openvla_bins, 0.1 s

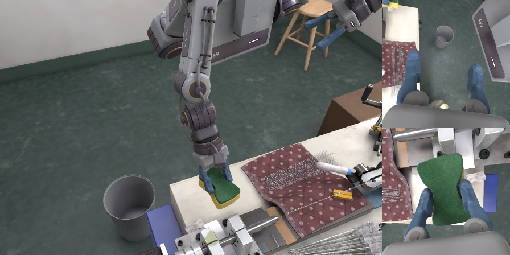R 66 132 741, 27 91 33, -85 39 -37, 37. L 310 -230 766, -75 48 45, -12 -77 63, 72. Base. Camera 1512, 0 -70 -72

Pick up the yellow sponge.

123 139 115 128 129 127 127 128 128 128 128 128 128 255 128 128 128
